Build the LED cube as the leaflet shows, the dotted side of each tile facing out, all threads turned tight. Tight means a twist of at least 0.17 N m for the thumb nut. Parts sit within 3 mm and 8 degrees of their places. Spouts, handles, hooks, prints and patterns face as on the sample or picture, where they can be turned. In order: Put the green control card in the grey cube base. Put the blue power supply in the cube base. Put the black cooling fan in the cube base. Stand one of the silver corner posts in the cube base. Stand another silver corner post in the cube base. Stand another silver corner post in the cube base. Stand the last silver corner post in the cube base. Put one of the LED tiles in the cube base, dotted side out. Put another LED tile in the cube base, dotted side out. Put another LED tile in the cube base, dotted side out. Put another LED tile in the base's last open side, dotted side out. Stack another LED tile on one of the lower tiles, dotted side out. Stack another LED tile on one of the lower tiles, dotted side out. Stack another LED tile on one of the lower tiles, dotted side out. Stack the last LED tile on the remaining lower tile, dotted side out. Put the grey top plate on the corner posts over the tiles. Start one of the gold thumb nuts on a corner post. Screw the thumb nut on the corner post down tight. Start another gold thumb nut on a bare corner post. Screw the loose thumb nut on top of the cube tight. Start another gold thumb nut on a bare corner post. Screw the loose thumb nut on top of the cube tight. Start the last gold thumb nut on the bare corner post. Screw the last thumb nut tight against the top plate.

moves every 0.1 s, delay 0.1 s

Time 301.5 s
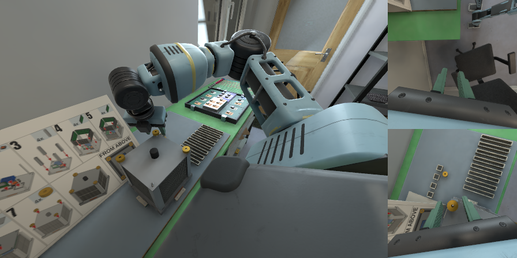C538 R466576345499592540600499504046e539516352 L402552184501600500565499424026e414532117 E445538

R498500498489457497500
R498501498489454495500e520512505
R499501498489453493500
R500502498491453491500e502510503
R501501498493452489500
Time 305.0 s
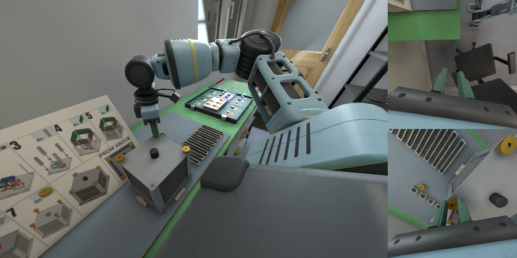C538 R466577344500600501509501400024e542513351 L402552184501600500565499424026e414532116 E445538

R500500500500561500500
R500500500500561500500e500494497
R500500500500560500500
R500500500500561501500
R500500500500561501500
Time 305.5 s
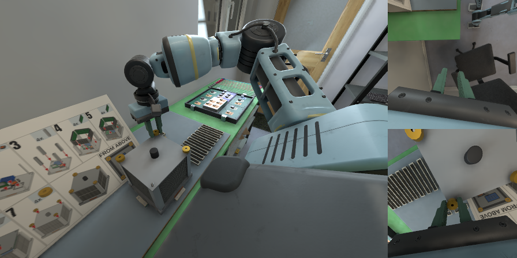C538 R466577344500600501415501448024e541508349 L402551184501600500565499424026e414532116 E445538

R499500500500561500500
R499500500499561500500e498490495
R499500500500560501500
R499500500500560501500
R499500500500559501500
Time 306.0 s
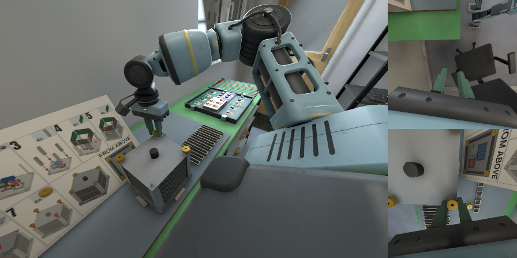C538 R466577344500600501416500554024e540502346 L402552184501600500565499424026e414532116 E445538

R499500500500552500500
R499500500500542500500e498493495
R499500500500524501500
hold
R499500500500501500500
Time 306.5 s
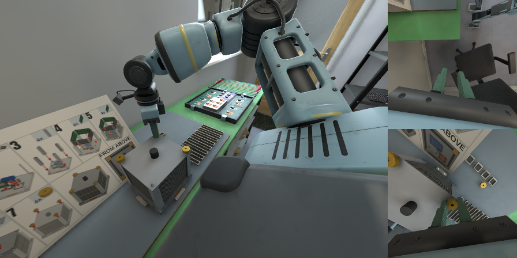C538 R467577344500600501473499596024e539498343 L402552184501600500565499424026e414532116 E445538

hold
R499500500500500500510
hold
hold
hold
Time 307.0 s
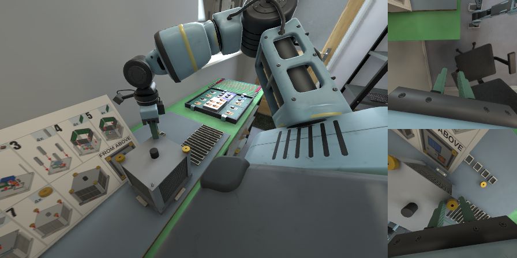C538 R466577344500600501473500596034e539498343 L402552184501600500565499424026e414532117 E445538

R500500500500497500500
R500500500500483500500
R500500500500468500500
R501500500500454500500
R501500500500444500500
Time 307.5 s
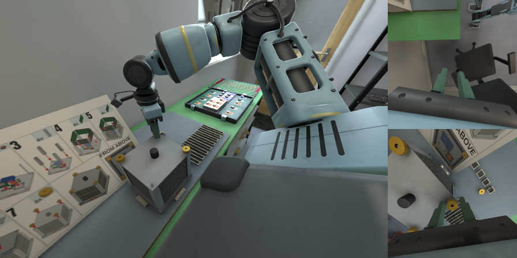C538 R466577344500600501436500577034e540501345 L402552184501600500565499424026e414532117 E445538

R500500500500440500500
R500501500500440500500
R500500500500440500500
R500500500500439500500
R500500500500439500500e503513507
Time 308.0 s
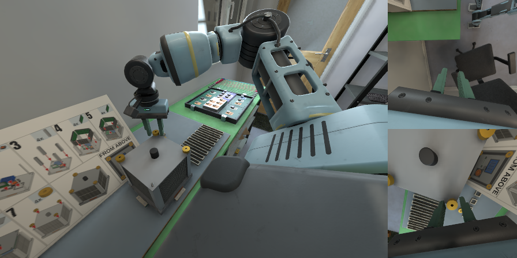C538 R466577344500600501403500476034e541507348 L402552184501600500565499424026e414532117 E445538

R500500500500439500500
R501500501500439500500
R500500500500439500500
R500500500500440500500
R500500500501440500500e501510504
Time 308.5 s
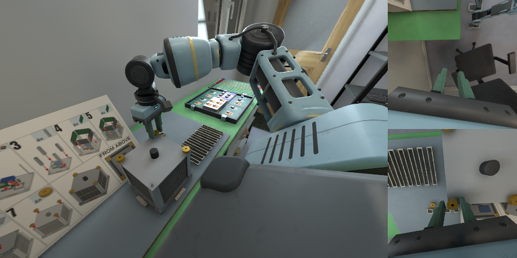C538 R466577344500600501479501402034e542512351 L402552184501600500565499424026e414532116 E445538

R501501500501439500500
R501501500500439500500
R500500500500439500500
R500499500500439500500
R500500500500440500500e499508503
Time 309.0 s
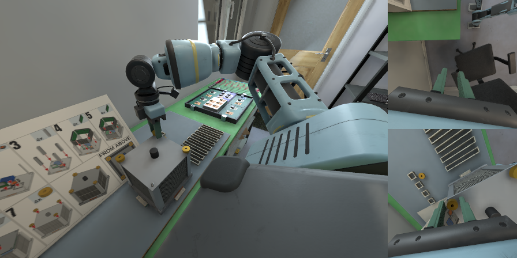C538 R467577344500600501572501430034e542515352 L402551184501600500565499424026e414532116 E445538

R500500500500440500500
R500501501500439500500
R500500500501439500500e500506502
R500500500501439500500
R500500500500439500500
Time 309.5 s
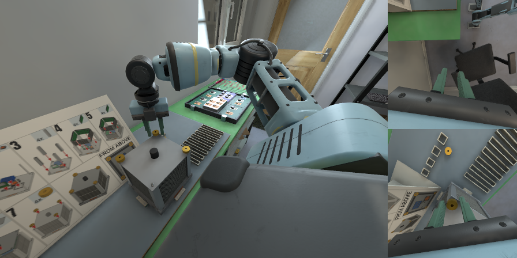C538 R467577344500600501590499544034e542519354 L402552184501600500565499424026e414532117 E445538

R500500500500439500500e500507502
R500500500500441500496
R500500500500448500500
R500500500500459500470
R500501500500476500500
